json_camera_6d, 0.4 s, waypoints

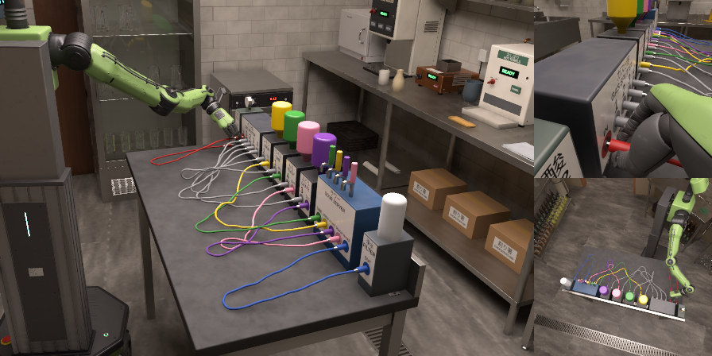R -120 -175 2176, 49 71 50, 35 36 -86, 4, tips 14 34 124, 15 62 127, 7 45 62, -10 44 56. Base. Camera 845, 4 -90 -42
{"arm": {"position": [-0.120, -0.175, 2.176], "rotation": [0.795, -0.602, 0.072, 0.351, 0.361, -0.864], "gripper": 0.004, "thumb": [0.014, 0.034, 0.124], "index": [0.015, 0.062, 0.127], "middle": [0.007, 0.045, 0.062], "ring": [-0.010, 0.044, 0.056]}, "base": [0.000, 0.000, 0.000]}

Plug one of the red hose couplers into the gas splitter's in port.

{"arm": {"position": [-0.138, -0.170, 2.169], "rotation": [0.703, -0.665, 0.252, 0.515, 0.232, -0.825], "gripper": 0.013, "thumb": [0.014, 0.029, 0.124], "index": [0.015, 0.068, 0.125], "middle": [0.007, 0.044, 0.067], "ring": [-0.010, 0.042, 0.060]}, "base": [0.000, 0.000, 0.000]}
